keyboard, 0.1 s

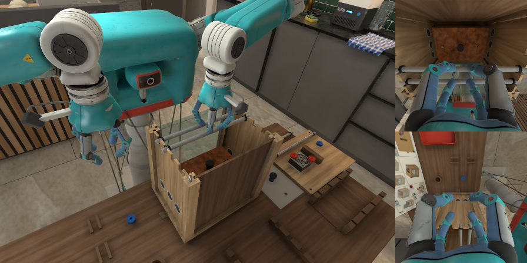R -162 333 310, -1 100 0, 20 1 98, 43, tips 0 -28 123, 28 0 123, 0 28 123, -28 0 123. L 63 371 453, 0 100 0, -20 0 -98, 33, tips 0 23 123, 22 0 123, 0 -23 123, -23 0 123. Base. Camera 650, 5 66 75, 100 -7 0

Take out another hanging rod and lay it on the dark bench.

L> f7 x1
